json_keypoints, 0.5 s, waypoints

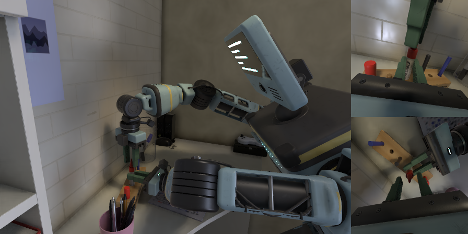R 649 -52 131, 0 0 -100, -84 54 0, 36. L 647 -53 75, 97 -23 0, -23 -97 0, 17. Base. Camera 438 605 496, 8 -96 -27, -100 -9 3
{"right": {"points": [649.6, -52.0, 251.5, 673.1, -67.6, 131.5, 625.7, -37.2, 131.4]}, "left": {"points": [530.6, -25.2, 75.6, 643.2, -70.7, 75.1, 651.7, -34.9, 75.2]}, "base": [0.0, 0.0, 0.000]}

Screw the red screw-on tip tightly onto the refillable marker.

{"right": {"points": [630.8, -6.9, 291.3, 669.4, 6.0, 174.9, 614.5, -5.4, 169.1]}, "left": {"points": [530.4, -25.1, 79.3, 644.0, -66.0, 78.8, 650.3, -39.5, 78.9]}}
